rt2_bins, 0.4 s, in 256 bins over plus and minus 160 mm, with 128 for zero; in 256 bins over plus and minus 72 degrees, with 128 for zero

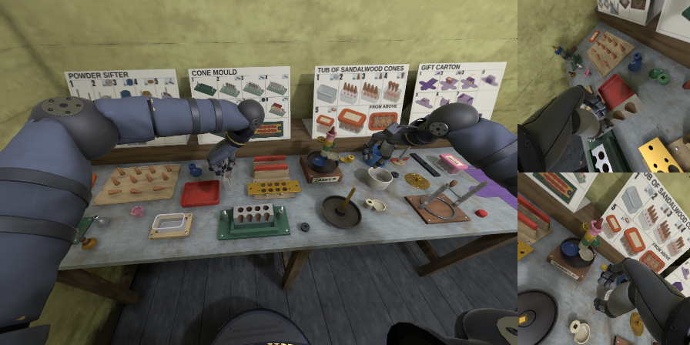R 524 -422 178, 0 0 -100, 100 -1 0, 28, tips 15 26 124, 24 68 125, 6 68 125, -10 40 66, -21 39 59. L 553 60 146, -3 -8 -100, -8 -99 9, 2, tips 15 -40 124, 23 -57 125, 6 -57 124, -10 -43 56, -22 -41 51. Base. Camera 132 -8 550, 71 -7 -70, -10 -100 0

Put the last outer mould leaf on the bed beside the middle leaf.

0 128 128 128 128 128 128 183 128 128 128 128 128 128 128 128 128 128 128 128 128 128 128 96 111 133 125 129 180 255 128 128 128 128 128 128 128 128 128 128 128 128 128 128 128 128 128 128
